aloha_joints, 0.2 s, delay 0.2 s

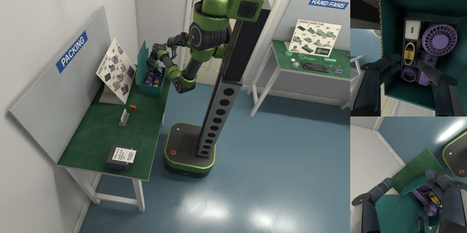R joints 7 -39 137 -33 -47 -141, 329 -318 173, 27 -18 -95, -77 54 -32, 70, tips 0 -44 146, 12 43 147, -12 43 147. L joints -52 10 89 -23 -83 -125, 384 -130 89, -20 -1 -98, 98 8 -20, 34, tips 0 26 145, 12 -25 147, -12 -25 146. Torso joints 722. Base. Camera 109 1027 1083, 5 -63 -78, -98 -17 8
[-0.900, 0.183, 1.555, -0.409, -1.455, -2.174, 0.27, 0.000, 0.026, 0.145, 0.012, -0.025, 0.147, -0.012, -0.025, 0.146, 0.128, -0.689, 2.400, -0.572, -0.824, -2.461, 0.56, 0.000, -0.044, 0.146, 0.012, 0.043, 0.147, -0.012, 0.043, 0.147, 0.722, 0.000, 0.000, 0.000]

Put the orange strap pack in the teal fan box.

[-0.850, 0.085, 1.775, -0.500, -1.655, -2.061, 0.22, 0.000, 0.024, 0.145, 0.012, -0.022, 0.147, -0.012, -0.022, 0.146, 0.125, -0.689, 2.400, -0.575, -0.825, -2.458, 0.55, 0.000, -0.044, 0.146, 0.012, 0.044, 0.147, -0.012, 0.042, 0.147, 0.722, 0.000, 0.000, 0.000]
